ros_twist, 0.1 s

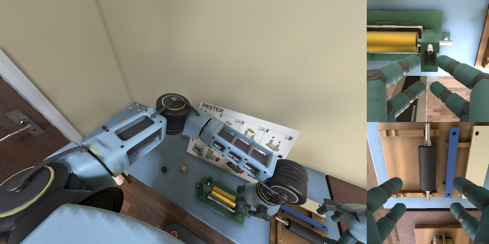R 364 -332 152, 0 0 -100, 100 0 0, 58, tips 19 -37 131, 19 37 131, -19 37 131, -19 -37 131. L 315 -110 137, -1 0 -100, 0 -100 0, 19, tips 19 18 131, 19 -17 131, -19 -11 129, -19 10 129. Base. Camera 125 36 637, 62 34 -71, 48 -88 0

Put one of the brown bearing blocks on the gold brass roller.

right_twist: {linear: {x: 0.000, y: 0.000, z: 0.000}, angular: {x: 0.00, y: 0.00, z: 0.00}}
right_gripper: {position: 0.059}
right_thumb: {thumb_x: 0.000, thumb_y: 0.000, thumb_z: 0.000}
right_index: {index_x: 0.000, index_y: 0.000, index_z: 0.000}
right_middle: {middle_x: 0.000, middle_y: 0.000, middle_z: 0.000}
right_ring: {ring_x: 0.000, ring_y: 0.000, ring_z: 0.000}
left_twist: {linear: {x: 0.063, y: 0.163, z: 0.118}, angular: {x: 0.00, y: 0.00, z: -0.35}}
left_gripper: {position: 0.057}
left_thumb: {thumb_x: 0.000, thumb_y: -0.034, thumb_z: 0.010}
left_index: {index_x: 0.000, index_y: 0.000, index_z: 0.000}
left_middle: {middle_x: 0.000, middle_y: -0.015, middle_z: 0.003}
left_ring: {ring_x: 0.000, ring_y: 0.000, ring_z: 0.000}
cmd_vel: {linear: {x: 0.000, y: 0.000}, angular: {z: 0.00}}
